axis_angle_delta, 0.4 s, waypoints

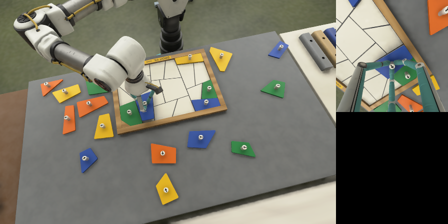R 485 -336 48, 0 0 -100, 19 -98 0, 10, tips 0 -11 199, 11 6 199, -9 5 198. Base. Camera 814 -352 700, -36 12 -92, 41 91 -4

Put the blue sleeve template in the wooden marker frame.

position: 0.1 0.1 -0.7; rotation: 0.12 -0.71 0.70 0.7; gripper: 0.0; thumb: 0.0 0.5 -0.2; index: -0.7 -0.5 -0.3; middle: 0.6 -0.3 -0.2
base: 0.0 0.0 0.0
